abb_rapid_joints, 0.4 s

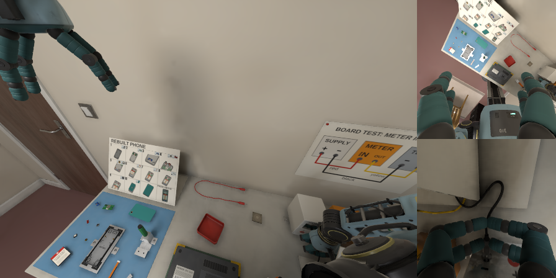R joints 11 102 -81 115 54 -32 -17, 149 -498 846, -10 -13 -99, 54 82 -16, 0, tips 19 -5 108, 19 6 108, -19 11 107, -19 -10 107. L joints 146 8 -123 45 -36 115 -57, 471 121 1464, 0 0 -100, 0 -100 0, 112, tips 19 66 131, 19 -66 131, -19 -66 131, -19 66 131. Torso joints 829. Base. Camera 133 -31 1543, 75 -27 -61, -34 -94 0
T_ROB_R: MoveAbsJ [11.0,102.5,-81.0,115.2,54.3,-32.0,-17.2], vmax, fine, tool0;
T_ROB_R: g_MoveTo 0.0;
T_ROB_R: Set_thumb [18.6,-4.9,107.9];
T_ROB_R: Set_index [18.6,6.5,107.9];
T_ROB_R: Set_middle [-18.6,10.5,107.4];
T_ROB_R: Set_ring [-18.6,-10.3,107.4];
T_ROB_L: MoveAbsJ [145.7,8.2,-123.1,45.3,-36.4,115.2,-57.3], vmax, fine, tool0;
T_ROB_L: g_MoveTo 111.7;
T_ROB_L: Set_thumb [18.6,66.1,131.0];
T_ROB_L: Set_index [18.6,-66.1,131.0];
T_ROB_L: Set_middle [-18.6,-66.1,131.0];
T_ROB_L: Set_ring [-18.6,66.1,131.0];
Set_torso [828.7];
Set_base [0.0,0.0,0.0];

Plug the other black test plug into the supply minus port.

T_ROB_R: MoveAbsJ [11.4,101.6,-79.1,112.8,58.3,-32.7,-21.3], vmax, fine, tool0;
T_ROB_R: Set_thumb [18.6,3.3,101.8];
T_ROB_R: Set_index [18.6,-6.2,97.7];
T_ROB_R: Set_middle [-18.6,-1.2,98.4];
T_ROB_R: Set_ring [-18.6,1.8,98.4];
T_ROB_L: MoveAbsJ [145.2,7.6,-123.2,44.2,-36.5,115.4,-57.6], vmax, fine, tool0;
Set_base [-0.1,0.1,0.0];
